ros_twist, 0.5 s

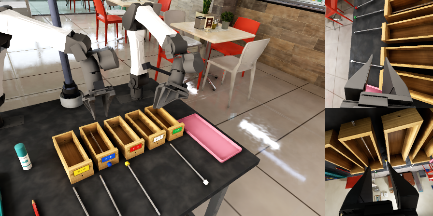R 290 55 927, 57 5 -82, -9 100 0, 40. L 377 236 979, 47 -51 -72, -83 2 -56, 28. Camera 922 -90 1402, -70 45 -56, 49 87 9

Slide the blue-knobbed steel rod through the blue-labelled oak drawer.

right_twist: {linear: {x: -0.073, y: -0.002, z: 0.052}, angular: {x: 0.03, y: -0.31, z: 0.01}}
right_gripper: {position: 0.050}
left_twist: {linear: {x: 0.000, y: 0.000, z: 0.000}, angular: {x: 0.00, y: 0.00, z: 0.00}}
left_gripper: {position: 0.028}
